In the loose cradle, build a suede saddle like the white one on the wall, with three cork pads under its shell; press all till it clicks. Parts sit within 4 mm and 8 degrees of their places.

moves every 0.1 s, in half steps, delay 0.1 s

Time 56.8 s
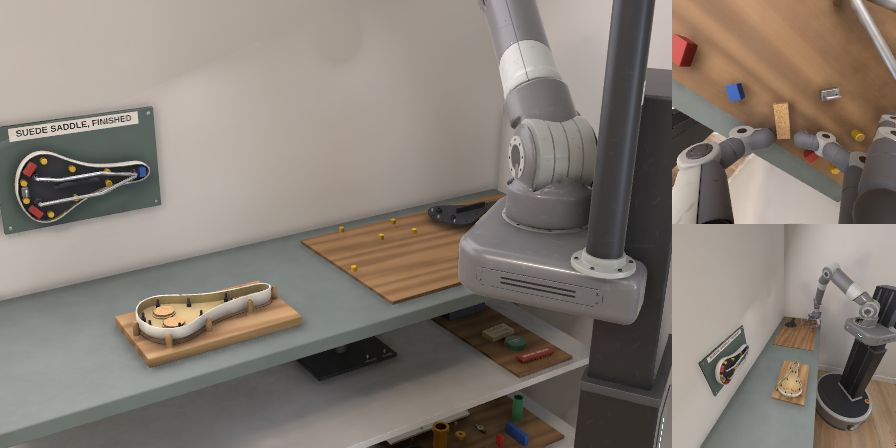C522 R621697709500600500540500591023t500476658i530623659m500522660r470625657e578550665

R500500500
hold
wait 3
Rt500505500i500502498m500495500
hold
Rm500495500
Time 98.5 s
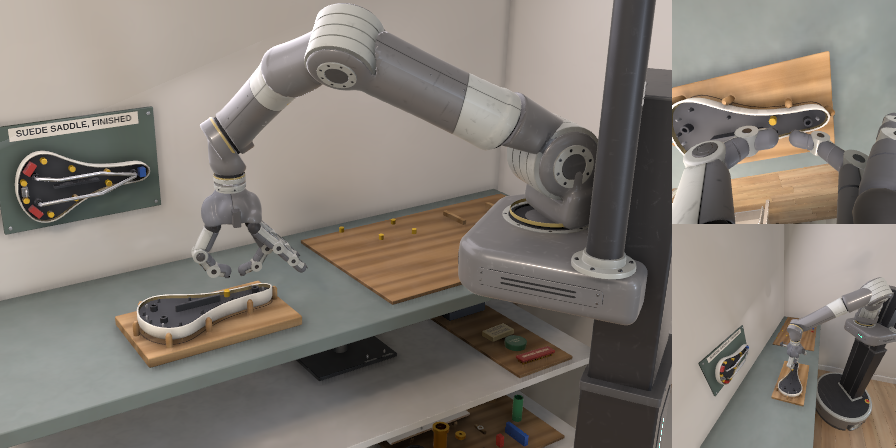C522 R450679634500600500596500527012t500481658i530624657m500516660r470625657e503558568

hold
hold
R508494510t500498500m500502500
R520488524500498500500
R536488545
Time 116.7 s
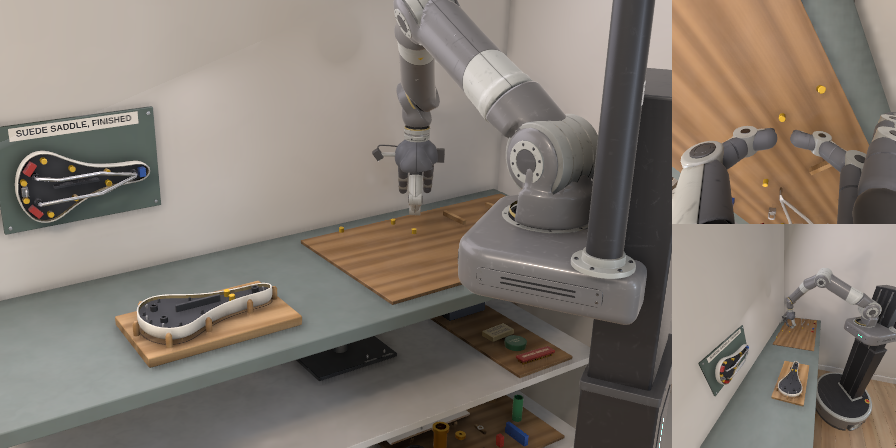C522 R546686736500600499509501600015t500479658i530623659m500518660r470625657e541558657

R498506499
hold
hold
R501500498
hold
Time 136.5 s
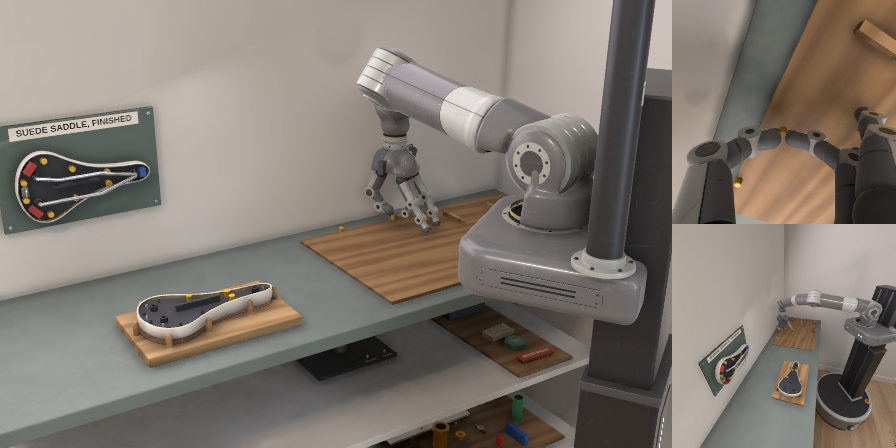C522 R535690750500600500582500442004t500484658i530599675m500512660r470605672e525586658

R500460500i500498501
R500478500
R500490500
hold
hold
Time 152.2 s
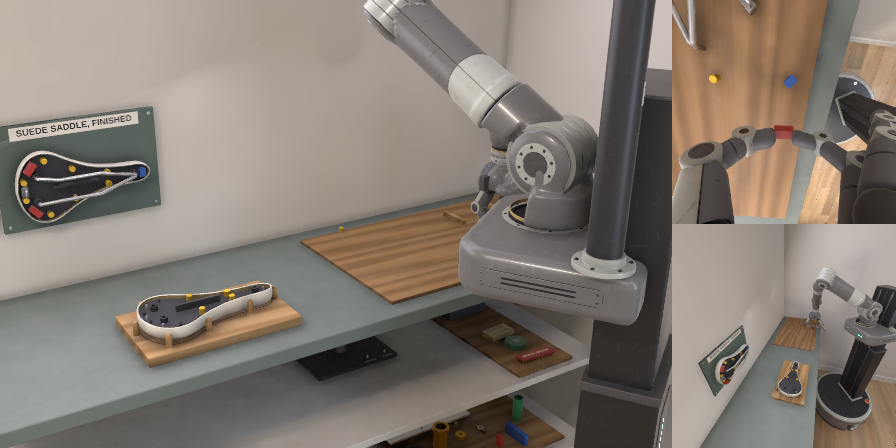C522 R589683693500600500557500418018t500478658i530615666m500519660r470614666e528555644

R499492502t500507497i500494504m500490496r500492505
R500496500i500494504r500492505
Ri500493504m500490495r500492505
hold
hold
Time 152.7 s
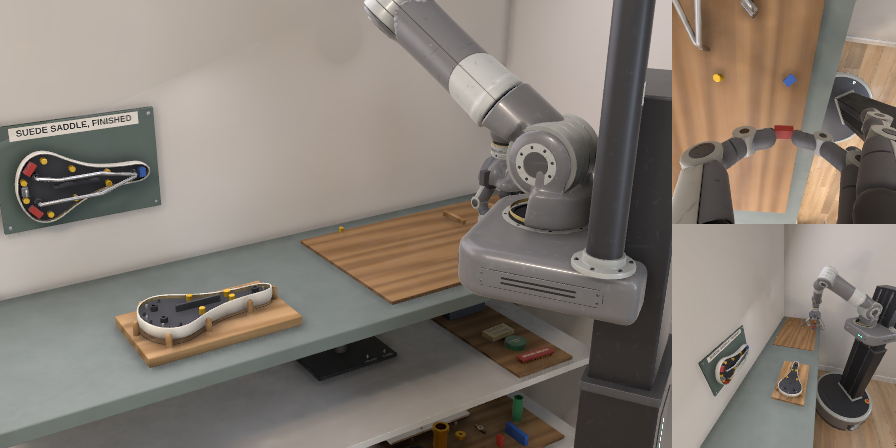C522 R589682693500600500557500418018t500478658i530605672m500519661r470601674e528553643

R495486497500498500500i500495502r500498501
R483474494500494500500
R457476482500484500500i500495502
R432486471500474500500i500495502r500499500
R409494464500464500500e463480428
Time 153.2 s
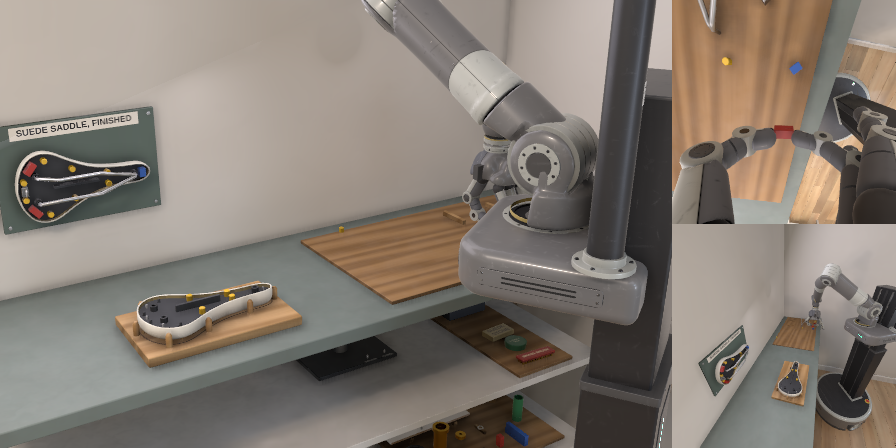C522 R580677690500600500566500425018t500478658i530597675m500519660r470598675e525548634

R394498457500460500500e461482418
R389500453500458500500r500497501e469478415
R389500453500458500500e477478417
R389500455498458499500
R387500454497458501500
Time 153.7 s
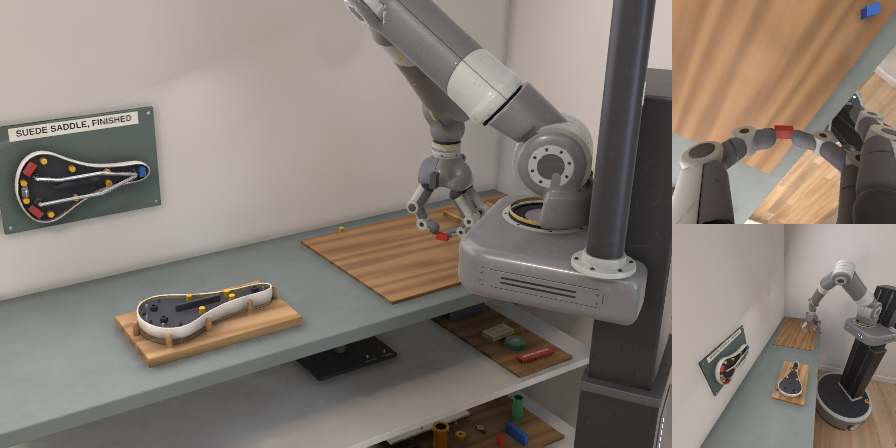C522 R550677677501600500590499457018t500478658i530595676m500519660r470595676e516543610

R389500455499458502500
R390500456499458502500
R389500455500458500500
R389500455500458500500
R389500453499458502500
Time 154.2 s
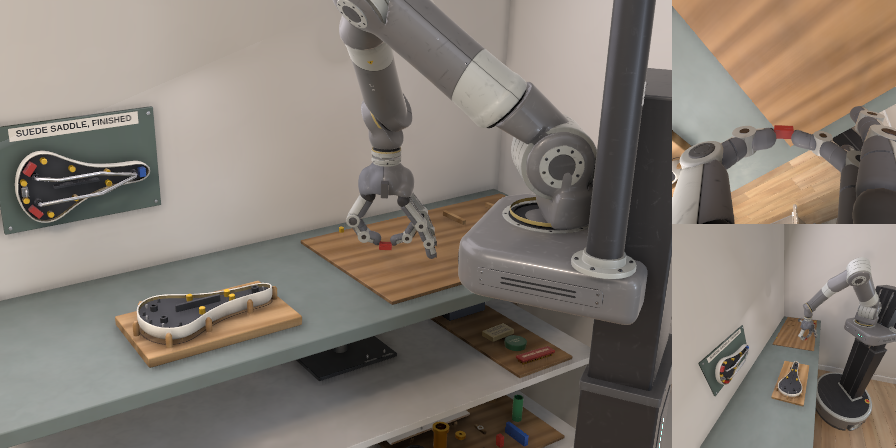C522 R519677665501600500600499496018t500478658i530595676m500519660r470595676e513541592

R390500456499458502500
R390500456499460502500
R387500454499458502500
R389500455499458502500
R389500455499458502500
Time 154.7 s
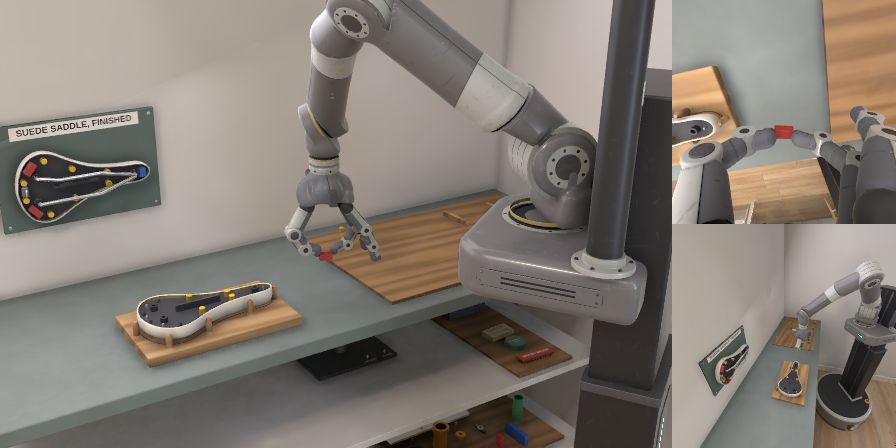C522 R491677654501600500595499533018t500478658i530595676m500519660r470595676e512543583

R390500456500458500500
R390500456500458500500
R389500453499458502500
R389500453499458502500
R389500455499458502500
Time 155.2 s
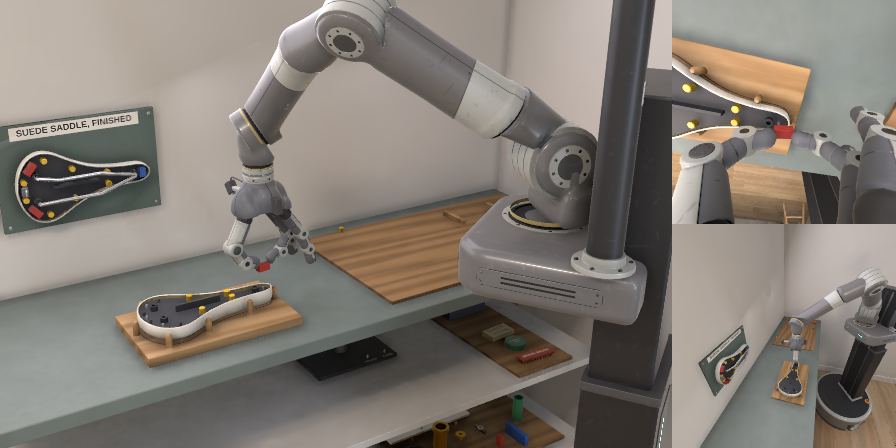C522 R457677640501600500571499570018t500478658i530595676m500519660r470595676e506551576

R390500456499458502500e477540494
R390500456499458502500
R389500455499458502500
R390500456499460502500
R394502457499460502500
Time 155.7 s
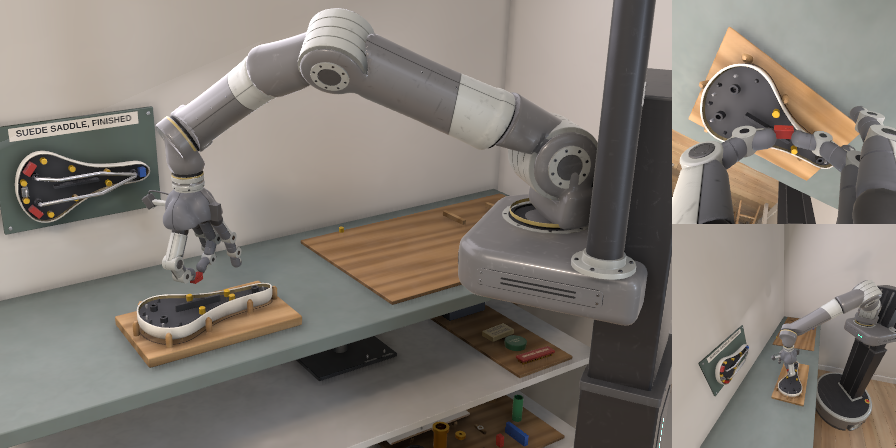C522 R426677627501600500537499593018t500478658i530595676m500519660r470595676e499564577

R409506464501466503500
R426512470500472504500
R455516483498484504500
R481518493499494502500
R495514502499498502500
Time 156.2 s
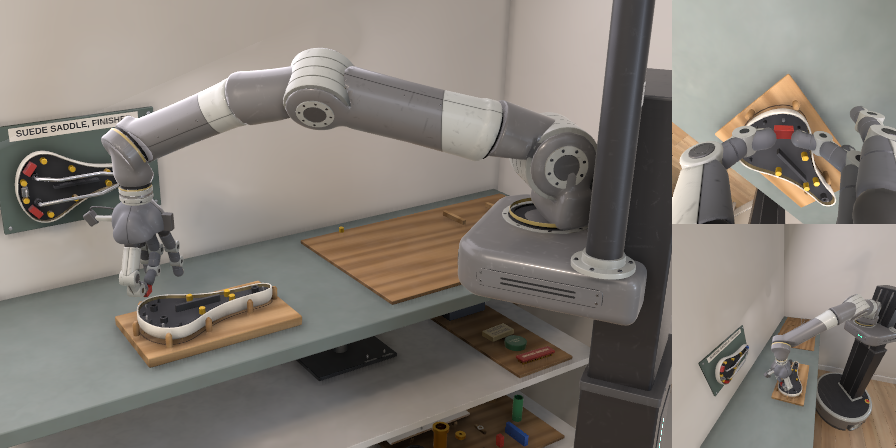C522 R409680621501600500517500599018t500478658i530595676m500519660r470595676e494576581

R499506502
hold
hold
hold
hold
hold
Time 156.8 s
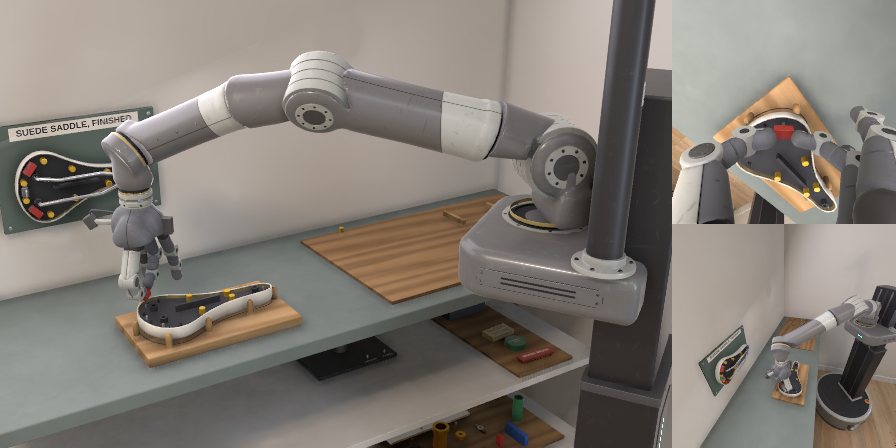C522 R409681621500600500516500599018t500478658i530595676m500519660r470595676e493578582

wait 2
R500510500
R503520499
R503524499
R500518500
R500510500
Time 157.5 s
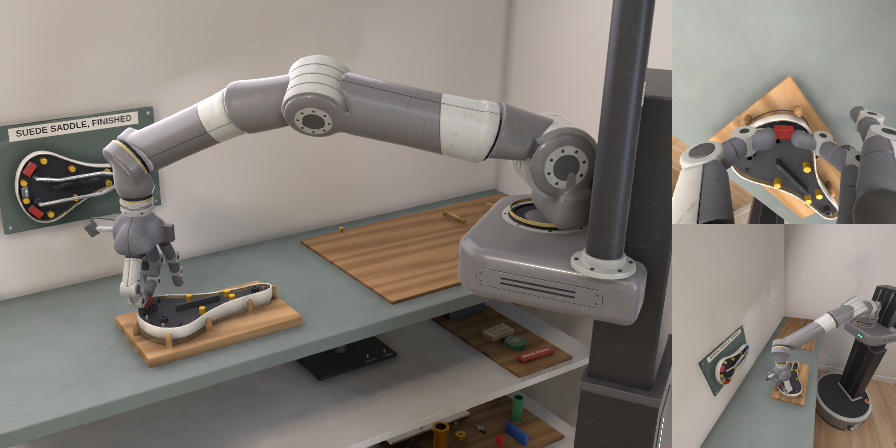C522 R409685621500600500516500599018t500478658i530595676m500519660r470595676e493579582

hold
R500500500
hold
Rt500509495i500502499m500486492r500502499
Rt500517490i500506497m500474484r500506497
Rt500525484i500505498m500463472r500505498
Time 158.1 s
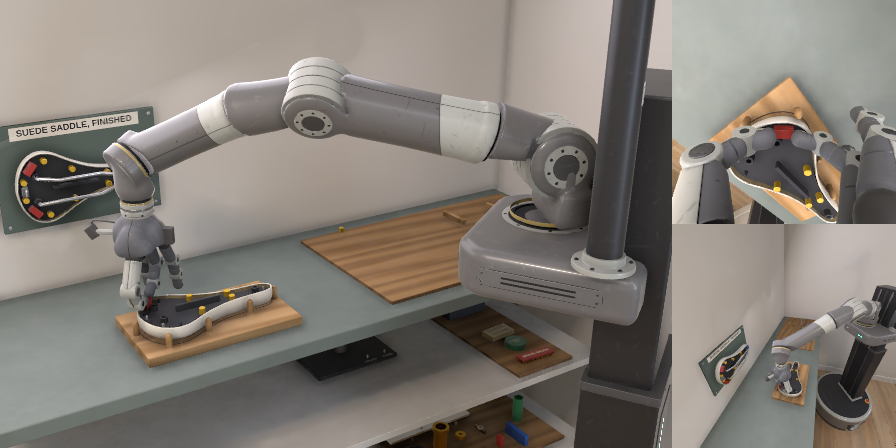C522 R409686621500600500516500599018t500478658i530596676m500519660r470596676e493580582

R500506500t500526482i500501500m500461470r500501500
R500512500t500528481i500497501m500460470r500497501
R500522500i500496502r500496502
R502532501r500497501
R503536499i500498501m500460469r500498501
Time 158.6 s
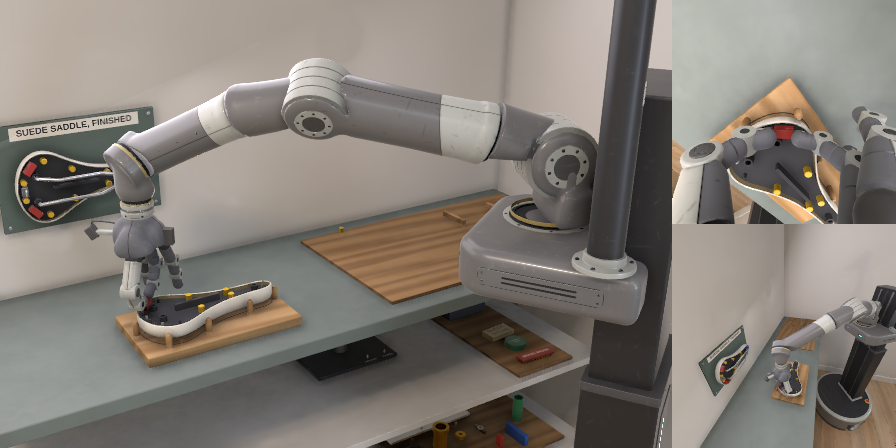C522 R409687621499600500516500599018t500478659i530596675m500520660r470597675e492581583

R503542499
R504542500
R505538498
R505526498
R504512500
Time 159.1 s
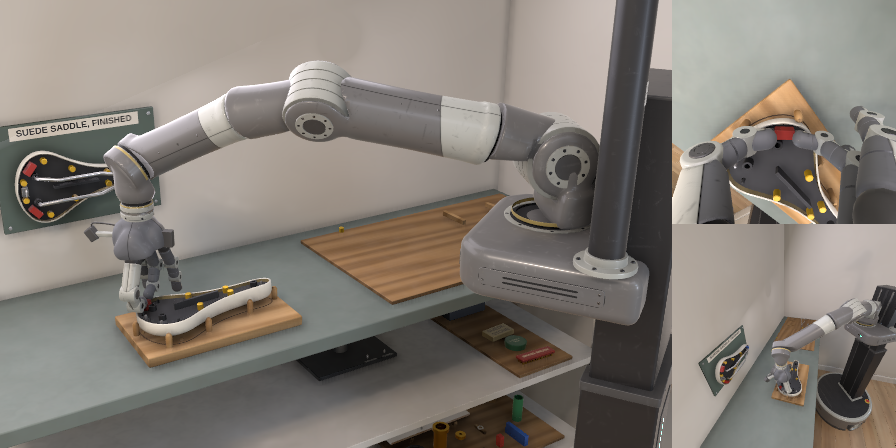C522 R409687621499600500516500599018t500479657i530595676m500521660r470595676e492582583

R504500500
R504490500
R503488499
hold
hold
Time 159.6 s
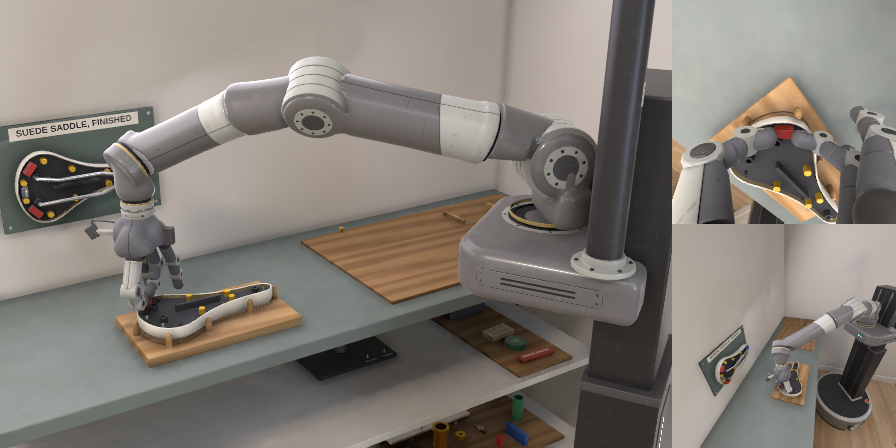C522 R409686621500600500516500599017t500479659i530595676m500519661r470595676e493580582

R500496500
hold
hold
hold
R500502500t500522486m500467478
R502506501t500508496m500487494
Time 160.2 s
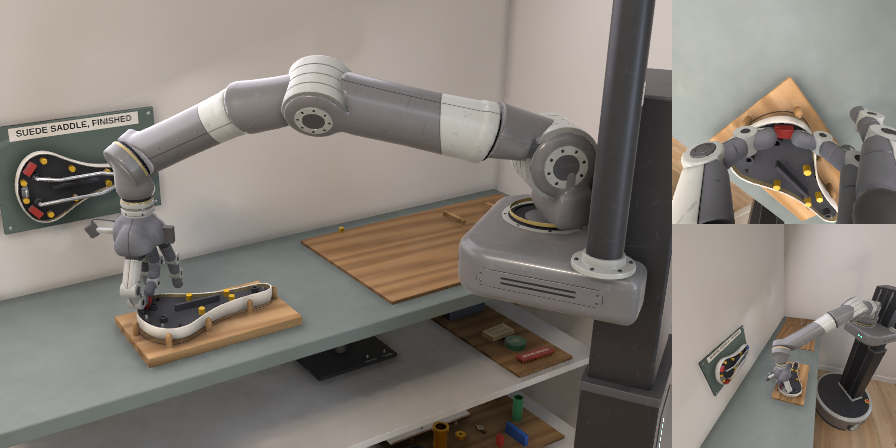C522 R409685621499600500516500599017t500479660i530595676m500519661r470595676e493579582

Rt500499500m500501500
R500500500t500497500m500502500
R500486500t500496500m500504500
R502472501t500494500i500505497m500504500r500505497
R502468501t500497499i500516491m500502499r500516491
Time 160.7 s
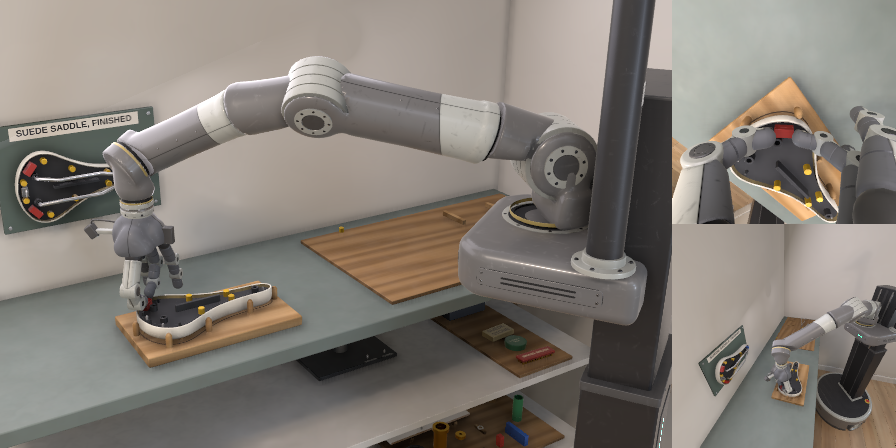C522 R409685621500600500516500599021t500477660i530595676m500521661r470595676e493579582

R500474500t500499499i500517491r500517491
R500486500t500501499i500520487r500516490
R500494500t500501499i500515489r500514490
R500498500i500510492r500511491
Ri500506496r500507494
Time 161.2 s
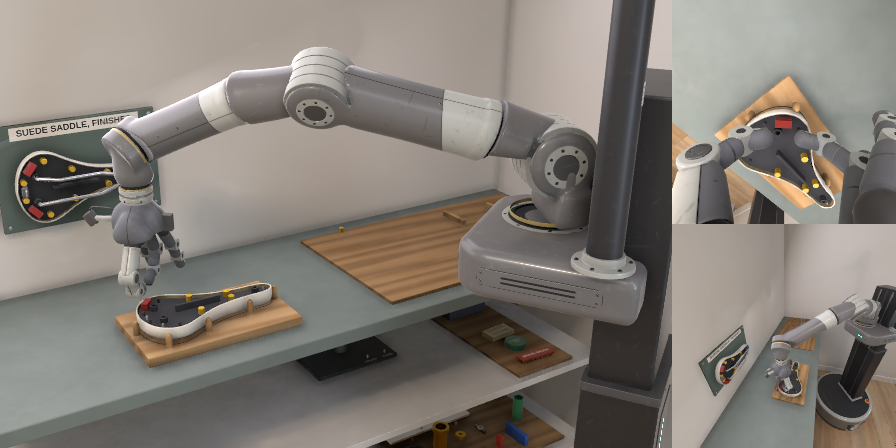C522 R409679621500600500516500599025t500474658i530619662m500523660r470617663e494576582

Rr500504497
Ri500501499
hold
Ri500502498
hold
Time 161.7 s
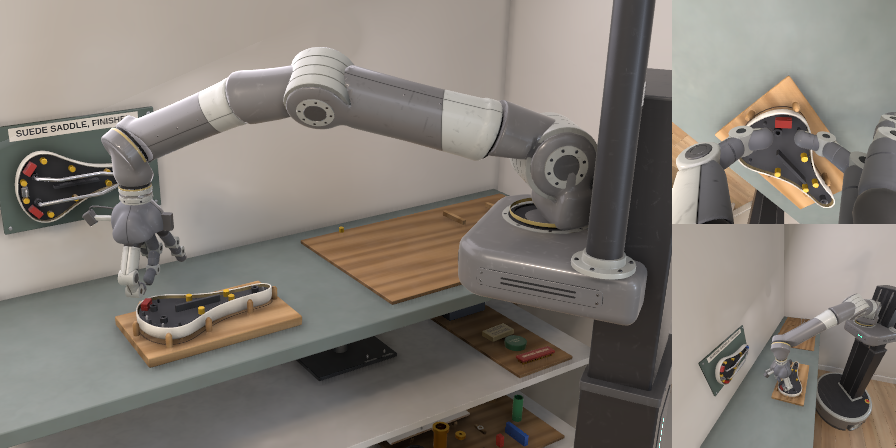C522 R409679621500600500516500599025t500475658i530622659m500523660r470625657e494576582

hold
R514490504500504500500t500499500m500502500
R528484511500508500500
R553486523500516500500e516458481
R578494536500526500500t500499500
R595498542500532500500
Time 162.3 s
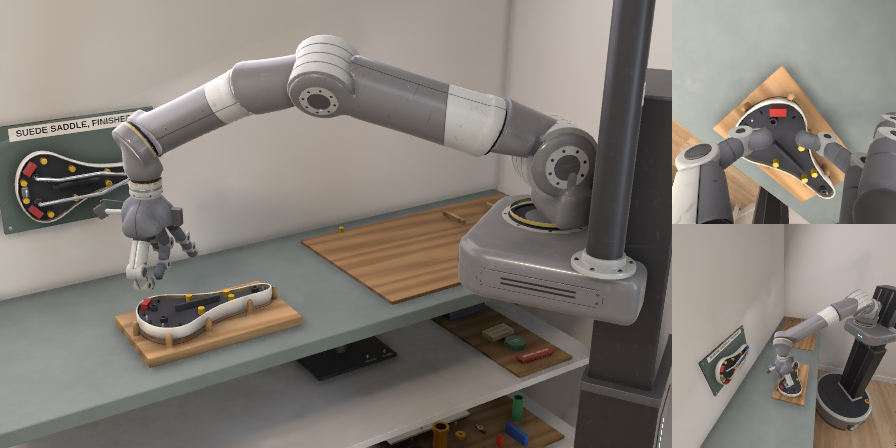C522 R418677624500600500525500597027t500474658i530623659m500525660r470625657e497567578

R608498548501534498500
R612500548501536498500
R611500547501536498500
R610500549501534498500
R612500550501536498500
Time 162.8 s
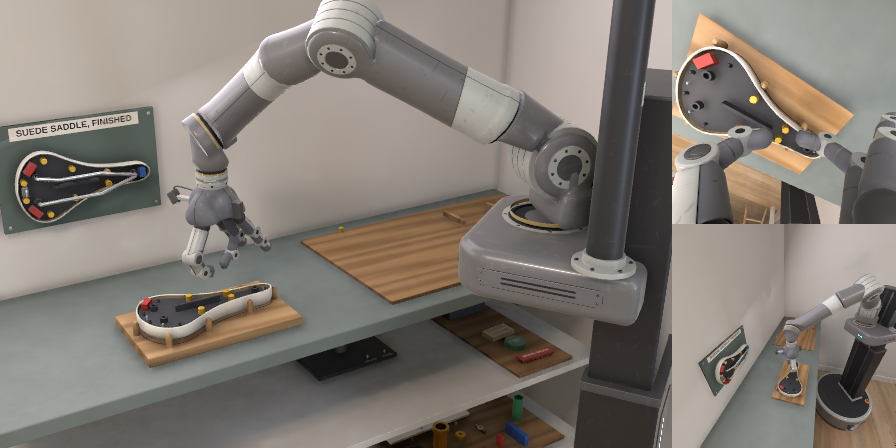C522 R448677637499600500556500583028t500474658i530623659m500525660r470625657e506551578

R612500548499536497500
R612498548499536497500
R612498550501536498500e516476514
R610500549501536498500e514482517
R611502547501536498500e514482526
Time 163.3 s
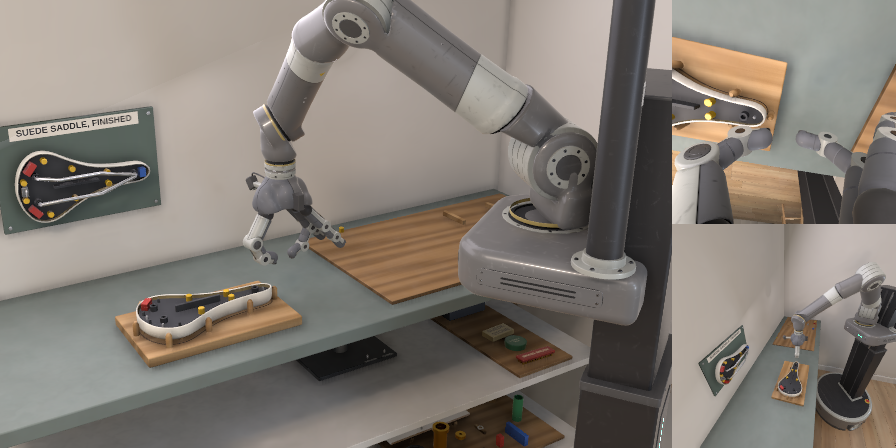C522 R476676649499600500579500561028t500474658i530623659m500525660r470625657e511544581

R610500549501536498500e514484531
R610498549500534500500e512486536
R612500548498534499500e510490540
R611500547499536497500e510492544
R610500549501536498500e510494549
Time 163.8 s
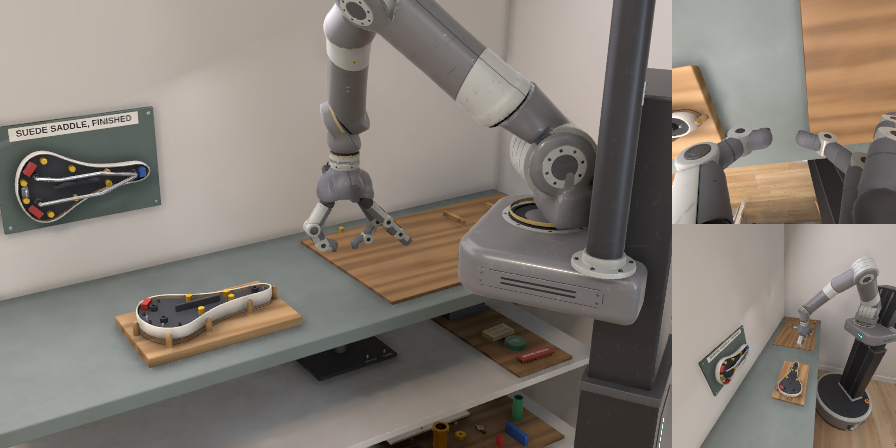C522 R510677663499600500596501528028t500474658i530623659m500525660r470625657e516539594

R610500549501536498500
R611500547501536498500
R612500548501536498500
R612500548500536500500
R611500547500536500500
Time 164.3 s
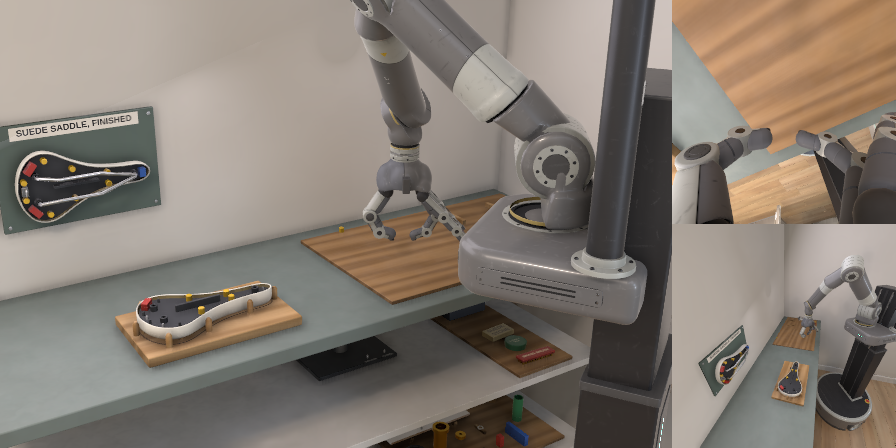C522 R541677676500600500600500493028t500474658i530623659m500525660r470625657e520539611

R610500549501536498500
R610500549501534498500
R611500547501534498500
R612500548501536498500
R610498549500536500500
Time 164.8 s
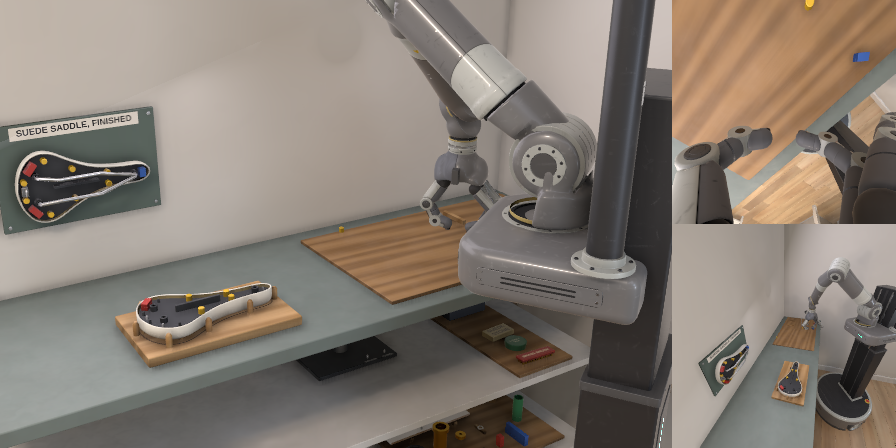C522 R572677689500600500592500460028t500474658i530623659m500525660r470625657e527544632

R610498549500536500500
R612500548501536498500
R611500547501536498500
R611500547501536498500
R612500548501536498500
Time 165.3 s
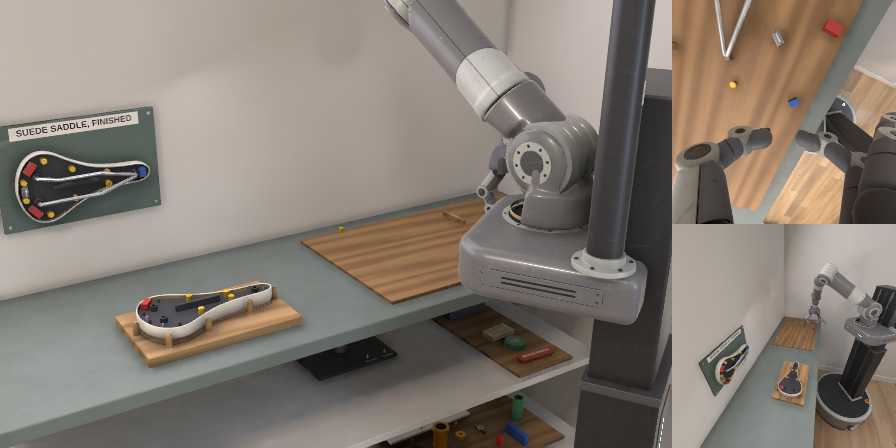C522 R599677701500600499574500433028t500474658i530623659m500525660r470625657e537551649

R609500546502534501500
R600502542502532501500
R589508537501528498500
R562526529501520498500
R536544517503512499500
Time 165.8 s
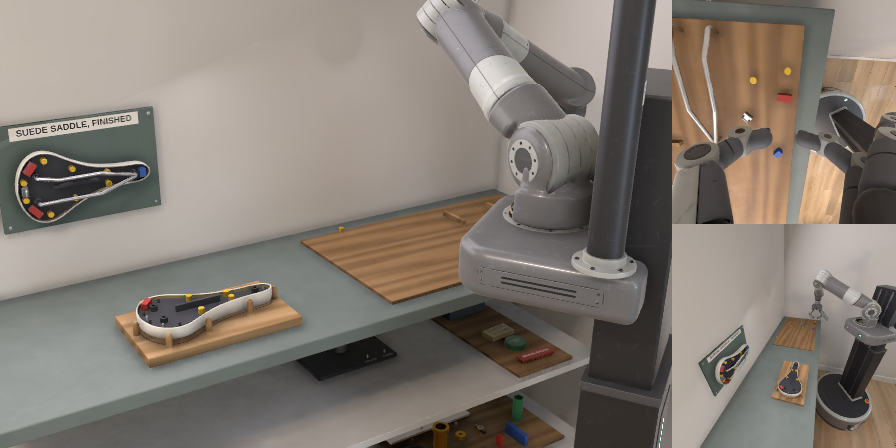C522 R630678714500600499548499412028t500474658i530623659m500525660r470625657e557565668

R515542507503506499500
R502528501
R498514499
R498508499
hold
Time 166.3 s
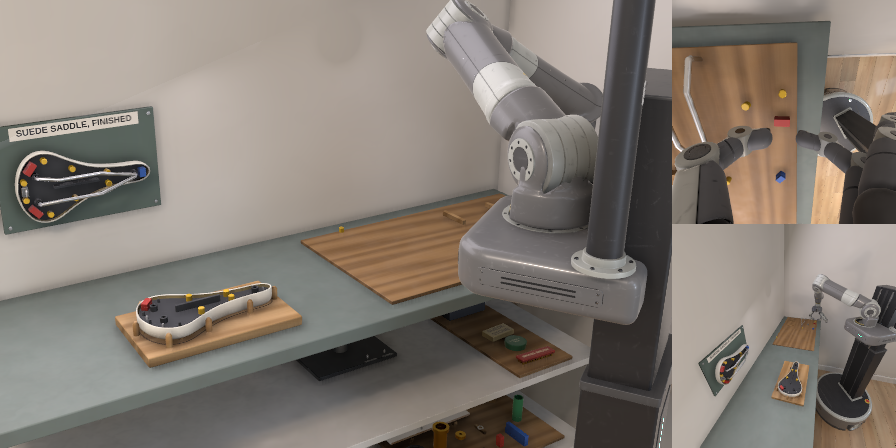C522 R633686716500600500544500410028t500474658i530623659m500525660r470625657e559569671

hold
hold
hold
hold
R498510499500496500500
R496522500500494500500
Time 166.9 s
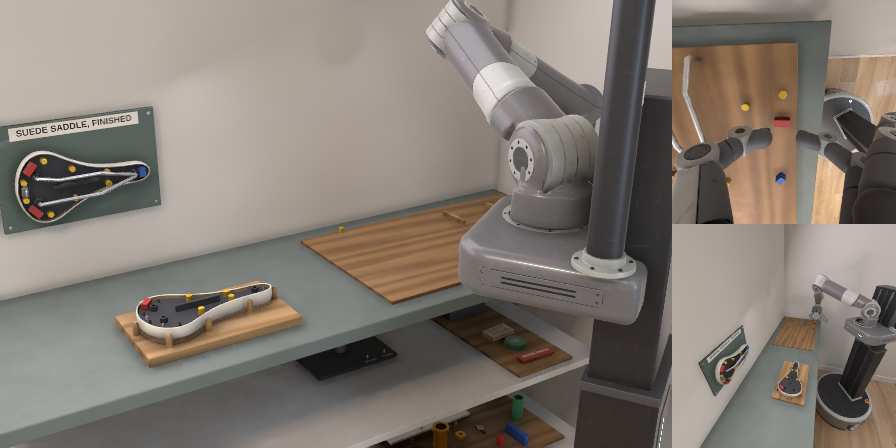C522 R633688715500600500545500411028t500474658i530623659m500525660r470625657e559570671

R496532500500496500500
R497534501500498500500e497526507
R498528499500498500500
R497518501
R499508502
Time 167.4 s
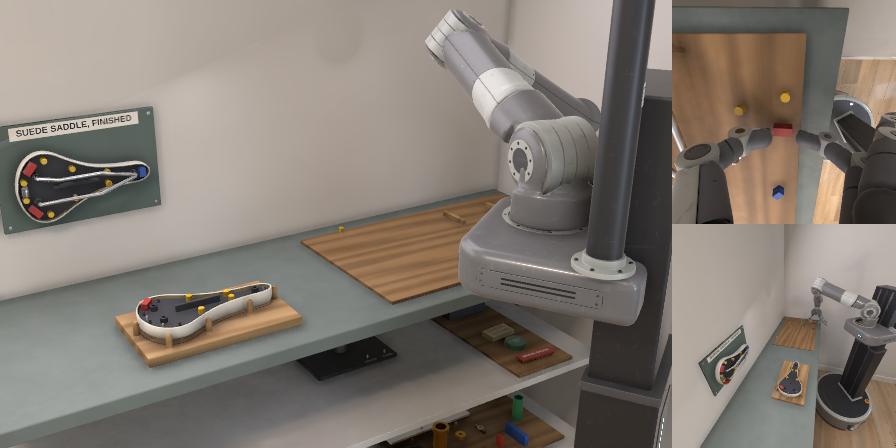C522 R632695716500600500548500412028t500474658i530623659m500525660r470625657e559575673

R500504500
hold
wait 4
Rt500505500i500502498m500495500
hold
Rt500505500m500495500
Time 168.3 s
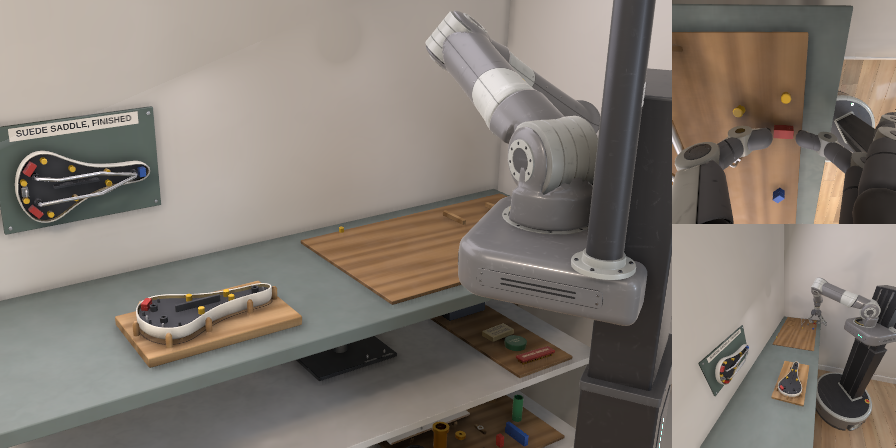C522 R632696716500600500548500412024t500475658i530623659m500523660r470625657e559575673

Rt500503500i500502498m500494500
Rt500498500m500499500
Rt500500499i500502498m500496498r500498501
R500502500t500503497i500498501m500493495r500495504
Rt500505497i500494505m500491495r500493506
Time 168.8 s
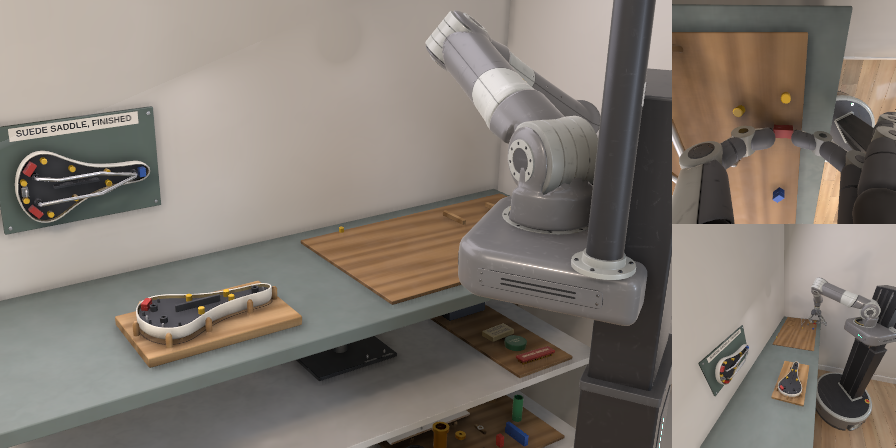C522 R632696716500600500548500412018t500477658i530621660m500519660r470623658e559575673

R500492500i500493506r500492506
R500478500t500506497i500494504m500491496r500492506
R500460500i500495503r500492506
R501444498t500507497i500495503r500492505
R501444498i500493504r500492505
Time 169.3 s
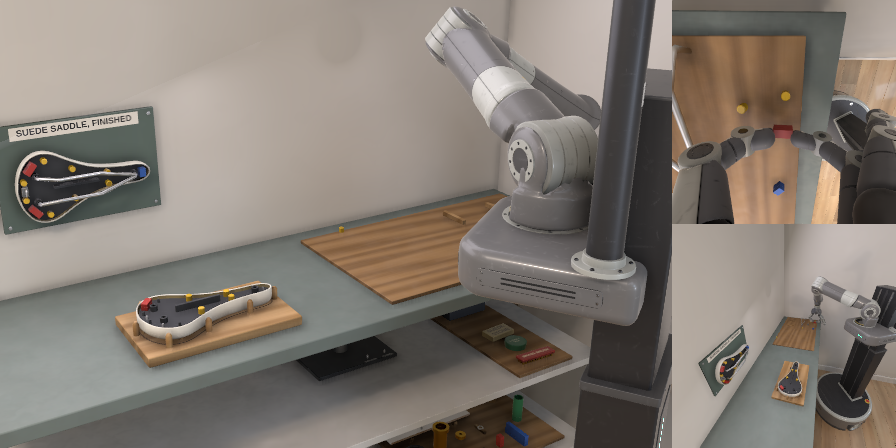C522 R632689716500600500548500412018t500477658i530610669m500518660r470611667e558570671

R500460500i500492505r500492505
R500480500i500493504m500490496r500492505
R500492500i500495503r500492504
R500498500
hold
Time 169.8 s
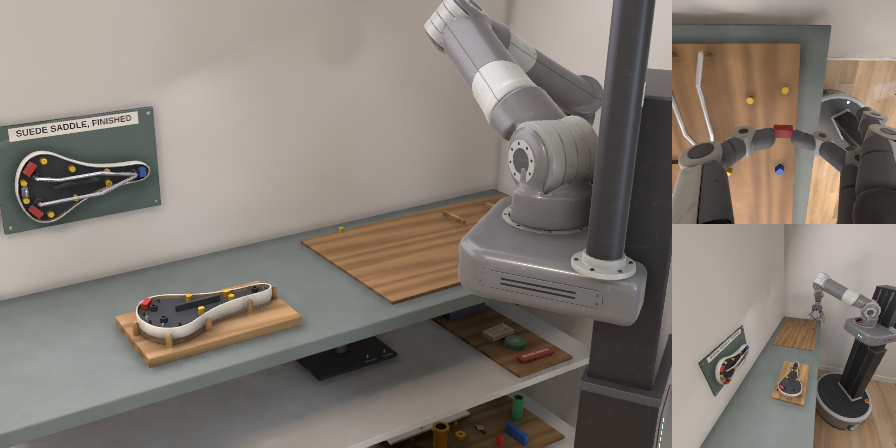C522 R632682715500600500548500412018t500477658i530600674m500519660r470599675e558566669

Ri500499500r500497501
R500500500
hold
Ri500497501
hold
R496492498500498500500i500496501
R492478494500496500500
R474472486500486500500
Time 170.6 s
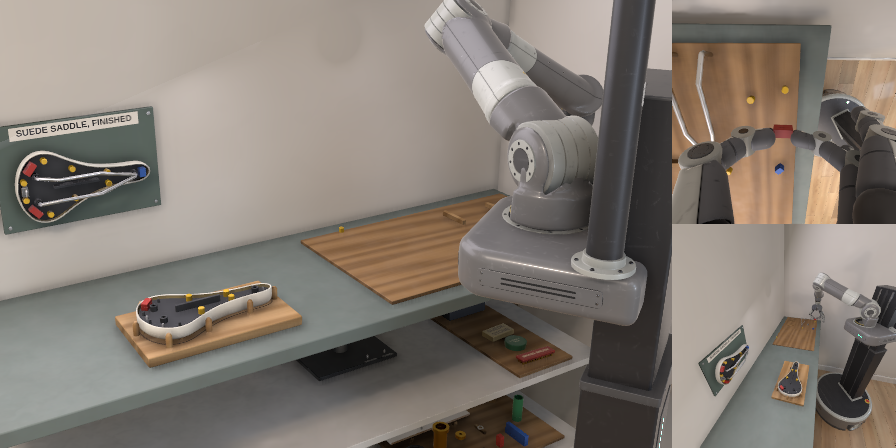C522 R631681715500600500549500413018t500477658i530595676m500518660r470595676e557565668

R447478471500472500500
R423490458500460500500
R403496448500450500500
R395498442498446499500
R394500440498444499500
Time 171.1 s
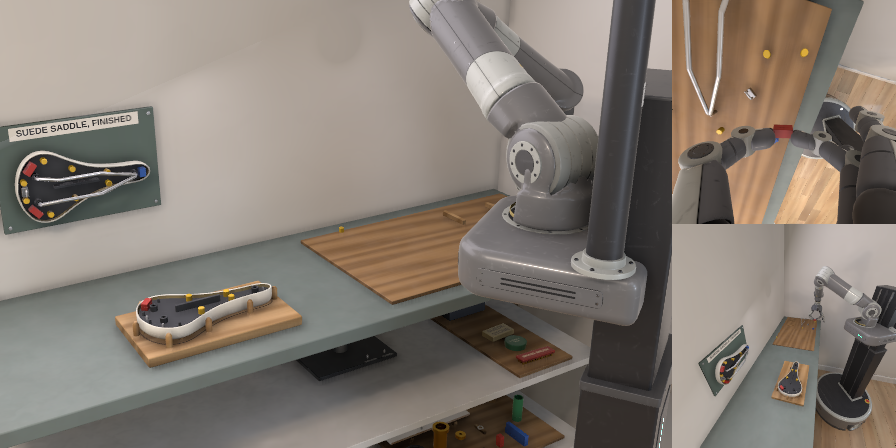C522 R612677705500600501576500435018t500477658i530594676m500518660r470595676e545551654

R391500441498442499500
R391500441497442501500e460454424
R391500441499444502500e466458425
R393500441499444502500
R393500441498444499500
